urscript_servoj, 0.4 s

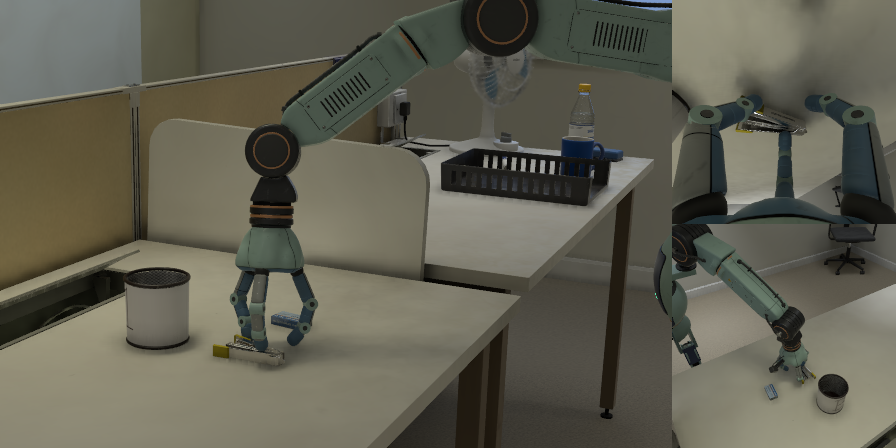R joints -30 68 54 10 51 -139, 536 383 24, -7 18 -98, -95 29 12, 55, tips 0 -36 147, 30 18 146, -29 19 147. Torso joints 290. Camera -117 1604 511, 40 -89 -23, -91 -42 2
servoj([-0.5232, 1.1894, 0.9401, 0.1744, 0.8872, -2.4242])
rq_move(157)
set_thumb([0.000, -0.036, 0.147])
set_index([0.030, 0.018, 0.146])
set_middle([-0.029, 0.019, 0.147])
set_torso([0.290])

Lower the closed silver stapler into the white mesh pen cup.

servoj([-0.5268, 1.1654, 0.9597, 0.1673, 0.8876, -2.4221])
rq_move(156)
set_thumb([0.000, -0.036, 0.146])
set_index([0.031, 0.018, 0.146])
set_middle([-0.030, 0.018, 0.147])
